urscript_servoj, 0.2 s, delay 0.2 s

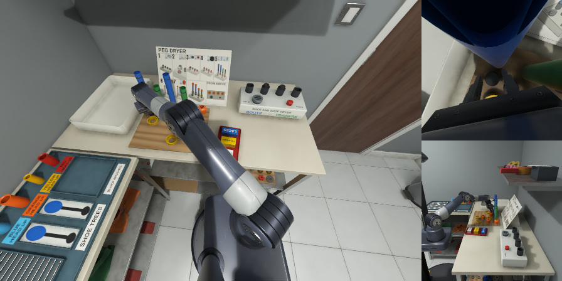R joints -43 74 26 -6 56 13, 628 508 27, 36 22 -91, 53 -85 0, 45. Torso joints 480. Base. Head 0 56. Camera 13 155 643, 56 0 -83, 0 -100 0
servoj([-0.7533, 1.2859, 0.4503, -0.0991, 0.9758, 0.2345])
rq_move(151)
set_torso([0.480])
set_base([0.000, 0.000, 0.0000])
set_head([-0.0003, 0.9779])

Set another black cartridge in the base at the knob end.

servoj([-0.7532, 1.2874, 0.4454, -0.0988, 0.9822, 0.2339])
rq_move(175)
